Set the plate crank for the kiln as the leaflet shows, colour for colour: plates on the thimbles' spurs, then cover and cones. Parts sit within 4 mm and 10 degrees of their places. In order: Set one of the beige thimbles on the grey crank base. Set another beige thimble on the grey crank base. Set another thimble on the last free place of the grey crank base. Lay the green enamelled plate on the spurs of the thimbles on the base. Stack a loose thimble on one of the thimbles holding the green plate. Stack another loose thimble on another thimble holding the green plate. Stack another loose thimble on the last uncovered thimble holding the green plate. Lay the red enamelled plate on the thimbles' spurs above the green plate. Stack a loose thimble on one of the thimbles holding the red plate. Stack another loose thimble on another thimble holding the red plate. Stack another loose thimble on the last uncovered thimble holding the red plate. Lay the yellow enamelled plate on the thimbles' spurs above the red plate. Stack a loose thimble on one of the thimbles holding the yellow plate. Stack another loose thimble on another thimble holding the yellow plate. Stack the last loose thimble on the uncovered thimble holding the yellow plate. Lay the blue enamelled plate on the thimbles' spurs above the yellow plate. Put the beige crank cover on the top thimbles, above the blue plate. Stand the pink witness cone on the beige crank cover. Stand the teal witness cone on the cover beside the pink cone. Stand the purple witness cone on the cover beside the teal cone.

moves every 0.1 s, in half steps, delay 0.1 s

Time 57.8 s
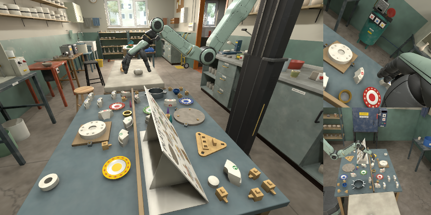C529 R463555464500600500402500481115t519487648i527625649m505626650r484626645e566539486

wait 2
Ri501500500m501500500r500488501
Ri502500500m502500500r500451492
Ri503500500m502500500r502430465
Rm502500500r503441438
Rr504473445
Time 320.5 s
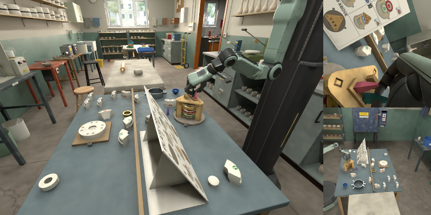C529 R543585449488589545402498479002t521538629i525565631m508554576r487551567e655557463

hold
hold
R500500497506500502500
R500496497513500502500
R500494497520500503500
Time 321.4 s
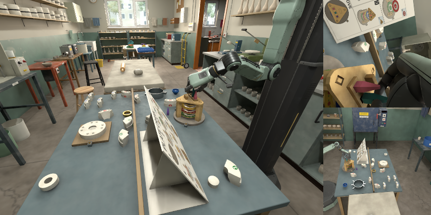C529 R543584449486578561402499478002t521539629i525565631m508554576r487551567e654557463

hold
hold
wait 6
R502500501
hold
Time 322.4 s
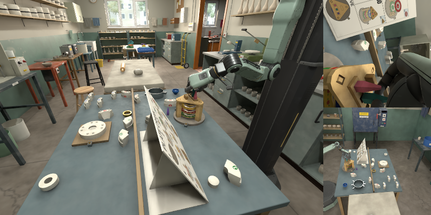C529 R543583449485576563402499478002t521539629i525565631m508554576r487551567e653557463

hold
hold
R501500498500496503500
R504498498501494506500
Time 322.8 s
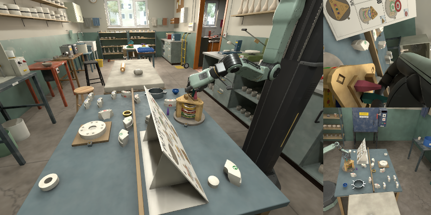C529 R543583449485576563402499478002t521539629i525565631m508554576r487551567e654557463

R504500498
R500502500
R499506502
R500508500
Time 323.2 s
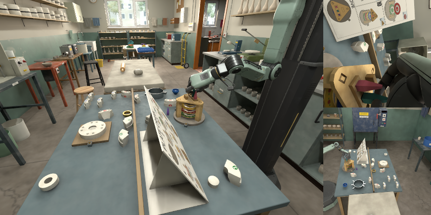C529 R543584448481575563403497476002t521539629i525565631m508554576r487551567e656557464

R500510500
R500510500
hold
hold
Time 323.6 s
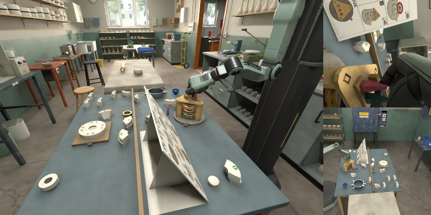C529 R543586448482575563403497476002t521539629i525565631m508554576r487551567e656557464

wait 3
Rt501504499i501496498
Rt499500500i500499500
Rt500499500i500501500
hold
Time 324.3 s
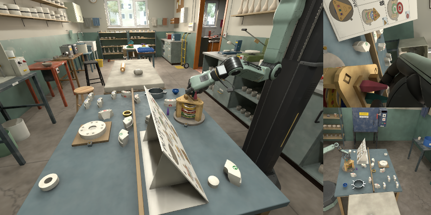C529 R543586448482575563403497476002t521538629i525565632m508554576r487551567e656557464

Rt501499500i500501500
Rt501498500i500501500
Rt500494500i499506499m500500501r500500501
R500496500t500492500i498512499m500499506r500498506
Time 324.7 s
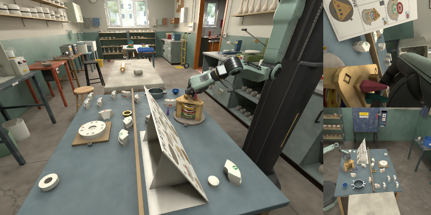C529 R543586448482575563403497476005t522536629i525566632m508554576r487551567e656557464

R500478500t500492500i498514499m500498509r500499506
R500458500m500498509r500499506
R497450500498498499500t501499500m500500507r500499506
R492454501497494498500t501501500r500499505
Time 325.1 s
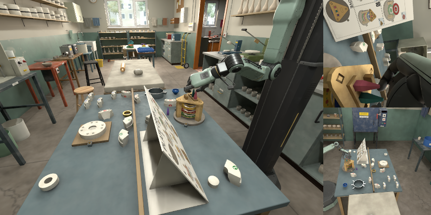C529 R543581448481575563403496476020t522527629i523581631m508552585r487550574e655557464

R484468501494490495500t500502500r500499504
R474486501490484493500t500503500m500500501
R459504502487474491500
R446516503484466488500
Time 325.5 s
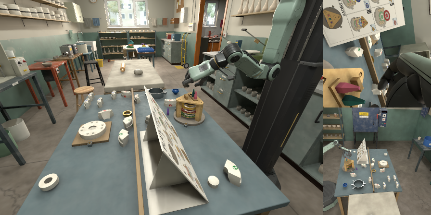C529 R540574448479579557405498468019t522529629i523582631m508553589r487549579e652557462

R440524503482464484500
R436530503482464484500
R428536504480466483500m500500501
R421540506477466481500
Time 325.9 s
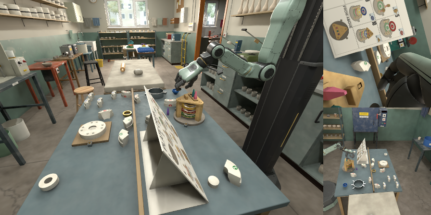C529 R526579448476588541417503444017t522531629i523582631m508552589r487548579e642556460

R424542509478466479500
R440546511480466480500
R460548510481466481500
R476550509485464484500
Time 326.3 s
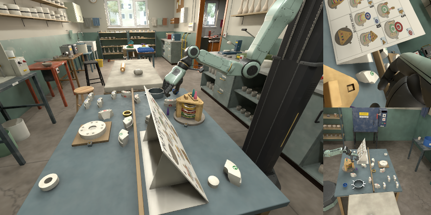C529 R511589449482596520436504424017t522531629i523582631m508552590r487548579e621552462

R483548510486464485500
R490546510489466485500
R496544509491468486500
R497542508492470487500
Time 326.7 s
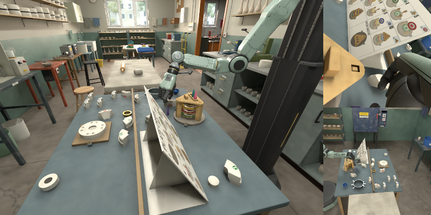C529 R507600451491599506459502409017t522531629i523582631m508552590r487548579e605545467

R500536507494472488500
R502528507495478489500
R502516504499488494500
hold
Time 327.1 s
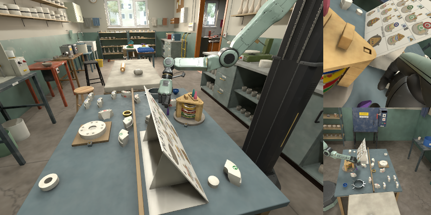C529 R507609452499600500479500402017t522531629i523582631m508552590r487548579e593538471

R501500498500500500500
hold
hold
R500514500t500502500i500498500
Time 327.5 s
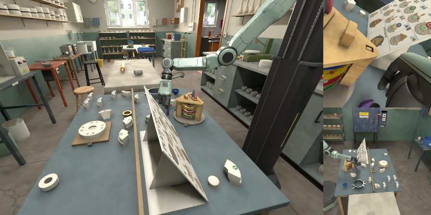C529 R507609452500600500481500402017t522531629i523582631m508552590r487548579e591537471

R498530499t500505500i501495500
R498540499t500502499i500498499m500500499
R500540500t500499500i500499500m499500500
R501532498t500501500i500499500
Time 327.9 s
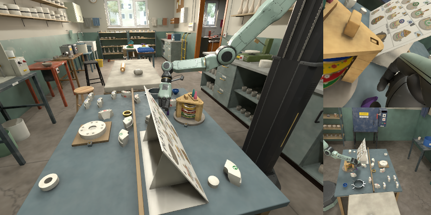C529 R507615452500600500481500402012t522534629i523578630m508552590r487548579e590535471

R500522500t500501500i500497500m500500499
R500510500t500501500i500499500m501500500
hold
Rt500503499i500497499m500500499r500500499
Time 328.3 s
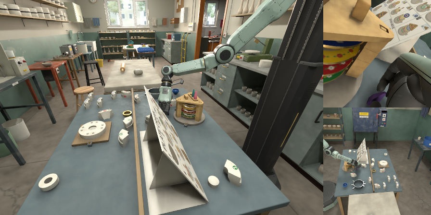C529 R507620452500600500481500402011t522534629i523577630m508552589r487548579e588534471

R500500500t500501500i500499500m499500500r500500501
Ri500499500r500500501
Ri500500501m500500501
Rt500503500i501496500
Rt500504500
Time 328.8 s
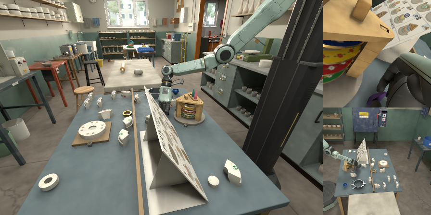C529 R507620452500600500481500402009t522536629i524576631m508552589r487548580e588534471

Rt500504500i500495500
Rt500503500i500495500
Ri500495500
Rt500502500i501495500
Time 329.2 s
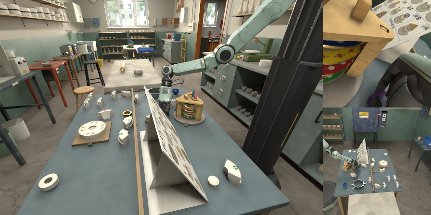C529 R507620452500600500481500402002t522540629i524570631m508552589r487548580e588534471

Rt500499500i500499500
Rt500502498i500498498m500500499r500500498
Rt501505497i501496497m500500496r500500496
Rt501507497i501494497
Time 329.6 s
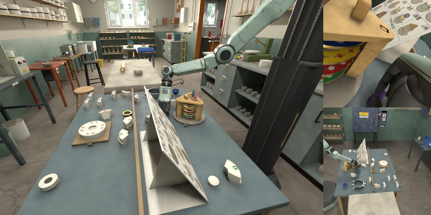C529 R507620452500600500481500402001t522540628i525568630m508552589r487549579e588534471

R500496500m500500496r500500496
R500478500t500508497i501493497m500500496r500500497
R500454500m500500496r500500497
R503436500500506500500t501508497m500500496r500500497
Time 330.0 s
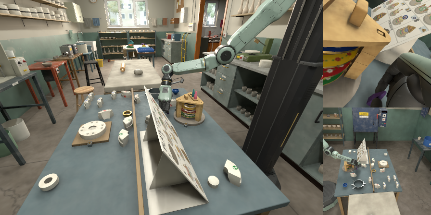C529 R507617452500600500481500402001t522540628i524568631m508552583r487549574e589535471

R506426499500512500500i501492496m500500496r500501497
R509424502501518498500
R510430503500528497500m500500497r500501497
R513436502497536498500
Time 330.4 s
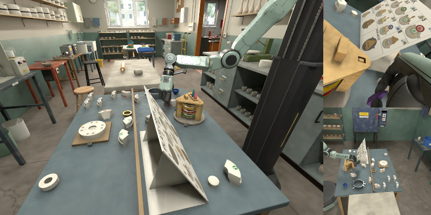C529 R508600452500600500470500405000t522541629i524568631m508552579r487550571e597540470

R518440503497542498500m500501498r500501497
R522446504498550496500
R525454503500550497500
R523464502498542499500
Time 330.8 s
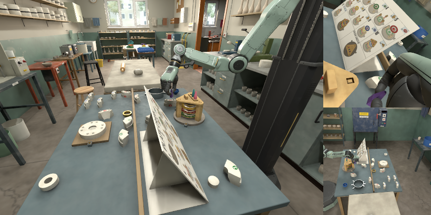C529 R513588453501600498439499421001t522541629i524568631m508553576r487551568e608547469

R523474502498534499500
R525478503500530500500
R536484504503530500500
R555490503503532500500
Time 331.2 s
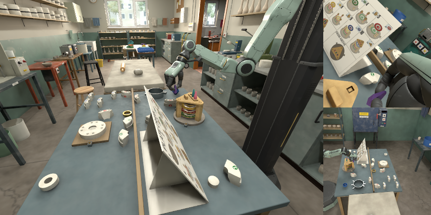C529 R518582454500600498420499439001t522541629i524568631m508553576r487551568e619551467

R574494504504538501500
R590496506504546501500
R585498506502544501500
R564500505500534500500
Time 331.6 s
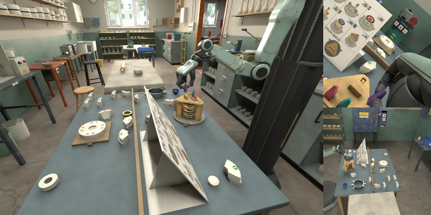C529 R536580455499600500405499467001t522541629i524568631m508553576r487551568e639556463

R535500503501520498500
R512502501
hold
hold
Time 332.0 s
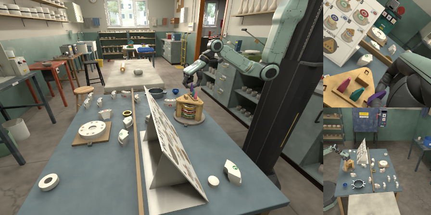C529 R542580455499600500402499480001t522541629i524568631m508553576r487551568e650557462

hold
hold
hold
hold
R500508500498506503500
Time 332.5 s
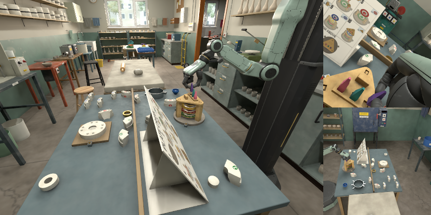C529 R542580455500600500402500479001t522541629i524568631m508553576r487551568e650557462

R501516498496512509500
R503520500
R503522500499504504500
R500522500
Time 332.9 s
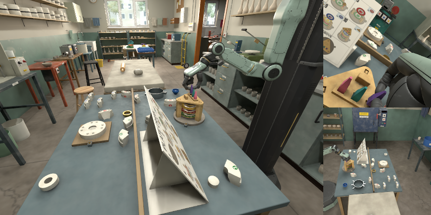C529 R542583455496600499401496485001t522541629i524568631m508553576r487551568e654557462

R500520500
R500510500
R500502500
hold
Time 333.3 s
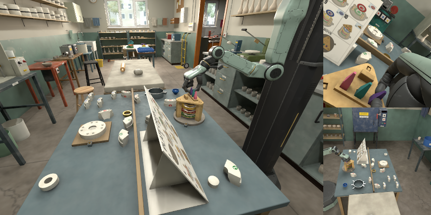C529 R542587455495600499401495486001t522540629i524568631m508553576r487551568e657557462

hold
hold
Rt501504499i501496498r500501500
Rt500501500i500499500r500500499
Rt500499500i500501500r500499500
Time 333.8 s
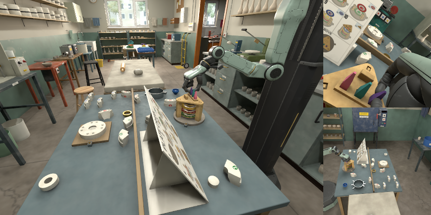C529 R542587455495600499401494486001t522540629i524568631m508553576r487551567e657557462

Rr500499500
Rt500498500i500502500
Rt500498500
Rt500495500i499505500m500500501r500500501
R500496500t500492500i499509499m500499506r500499506
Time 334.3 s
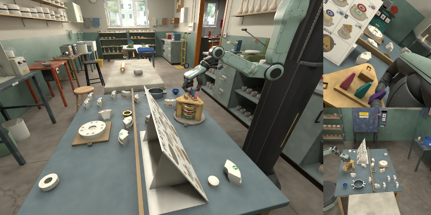C529 R542587455495600499401495486004t522538629i524570631m508553576r487550567e657557462

R500480500t500491500i498511499m500500507r500498509
R500462500t500495500i499508500m500500507r500499509
R500456503t500499500m500500507r500500506
R502456507
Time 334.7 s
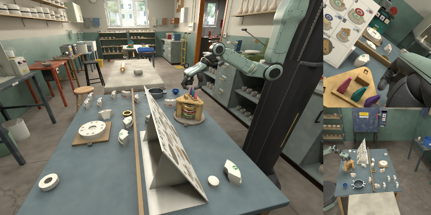C529 R542581455494600499401494486018t522530629i523581631m508553584r487548577e655557462

R508456526m500500504r500500502
R516458549
R524460572
R528460587
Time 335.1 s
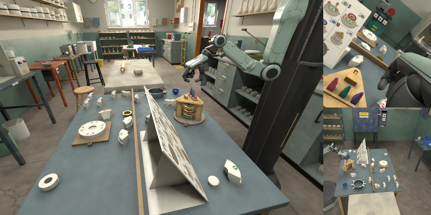C529 R545572463494600498401494486017t522531629i523582631m508553589r487549579e653557462

R528462590
R528466583
R521474565
R514482542
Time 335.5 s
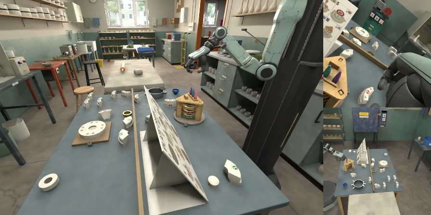C529 R552563482494600498401494486017t522531629i523582631m508553589r487549580e650557463

R507490520
R502498507
hold
hold
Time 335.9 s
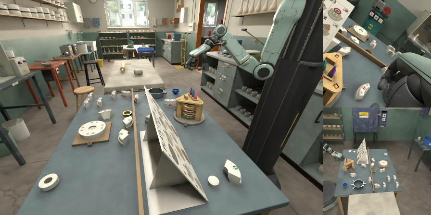C529 R553562486494600498401494486017t522531629i523582631m508553589r487549580e647557464

hold
hold
hold
hold
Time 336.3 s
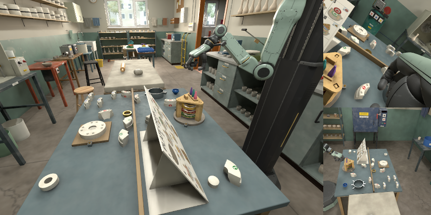C529 R553562486495600499401495486017t522531629i523582631m508553589r487549580e647557464

hold
hold
hold
hold
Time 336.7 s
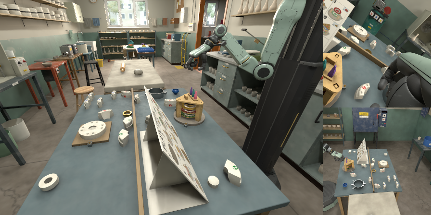C529 R553562486495600499401495486017t522531629i523582631m508553589r487549580e647557464

done
